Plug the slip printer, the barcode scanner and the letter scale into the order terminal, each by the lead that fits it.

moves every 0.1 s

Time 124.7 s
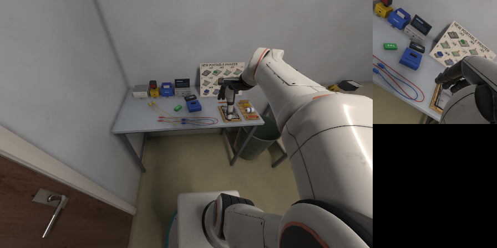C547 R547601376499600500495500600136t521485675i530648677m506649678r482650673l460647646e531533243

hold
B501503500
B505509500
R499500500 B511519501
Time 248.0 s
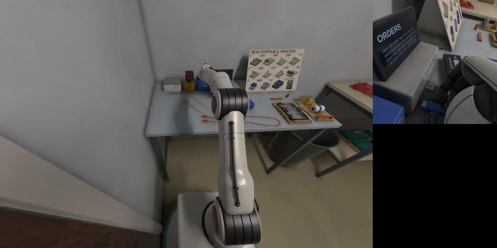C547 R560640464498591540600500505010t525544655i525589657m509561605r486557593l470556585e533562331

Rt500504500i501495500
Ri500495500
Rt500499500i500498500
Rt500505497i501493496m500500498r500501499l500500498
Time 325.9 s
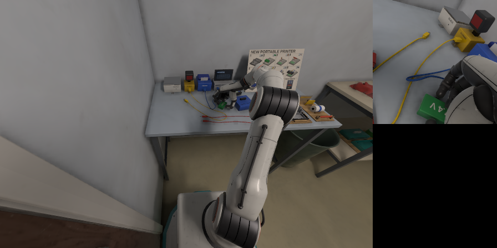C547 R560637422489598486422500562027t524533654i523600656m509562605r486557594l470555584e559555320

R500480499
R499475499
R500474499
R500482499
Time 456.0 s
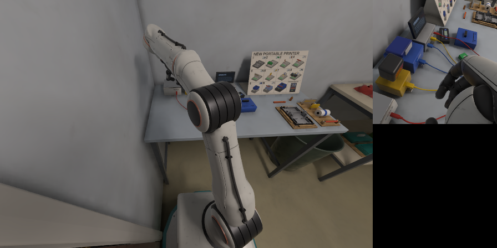C547 R485596429478589539597523503024t523535654i524599657m509562605r486557594l469555585e514545307

done
